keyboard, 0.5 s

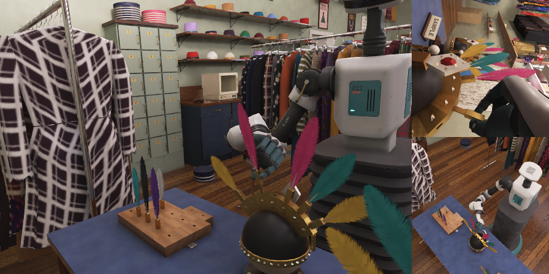R 118 240 655, -54 47 -70, 67 -26 -70, 0, tips 16 36 125, 16 58 125, 7 45 65, -10 43 57, -22 41 52. Base. Camera 506, -1 21 98, 100 5 0

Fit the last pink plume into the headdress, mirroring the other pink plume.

> d2 f9 s2 x1 thumb 0 4 -1 index 0 -4 -1 middle 0 0 -1 little 0 1 -1
